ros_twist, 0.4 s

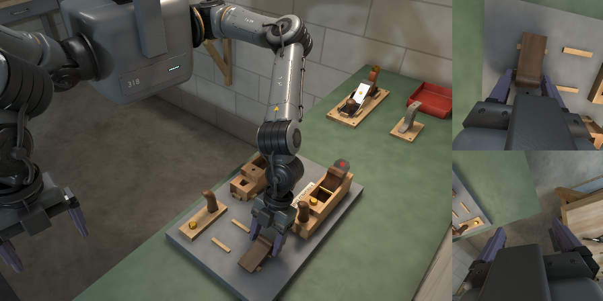R 502 -433 321, 0 0 -100, 0 -100 0, 94. L 593 -20 55, 5 -26 -96, -99 -17 0, 60. Base. Camera 958 -414 803, -61 46 -64, 62 78 -3

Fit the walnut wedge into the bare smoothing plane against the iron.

right_twist: {linear: {x: 0.000, y: 0.000, z: 0.000}, angular: {x: 0.00, y: 0.00, z: 0.00}}
right_gripper: {position: 0.094}
left_twist: {linear: {x: 0.000, y: 0.000, z: 0.000}, angular: {x: 0.01, y: 0.00, z: 0.00}}
left_gripper: {position: 0.033}
cmd_vel: {linear: {x: 0.000, y: 0.000}, angular: {z: 0.000}}
